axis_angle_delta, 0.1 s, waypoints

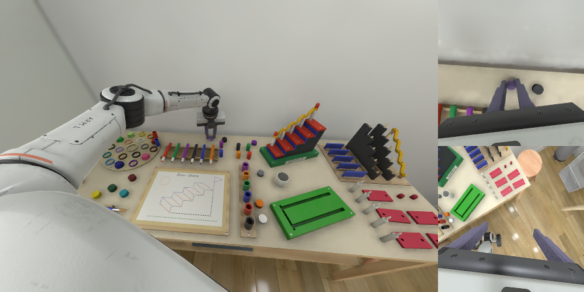R 329 -419 1107, 17 -4 -98, -26 -97 0, 128. L 659 372 775, 23 17 -96, 60 -80 0, 26. Base. Head 29 43. Camera 143 40 1275, 64 35 -68, 48 -88 0

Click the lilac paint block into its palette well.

right position: 0.0 0.1 0.0; rotation: 0.20 0.55 0.81 0.7
left position: 0.0 0.0 0.4; rotation: 0.43 -0.87 0.23 0.9; gripper: 0.0
base: 0.0 0.0 0.0
head: -0.1 0.0
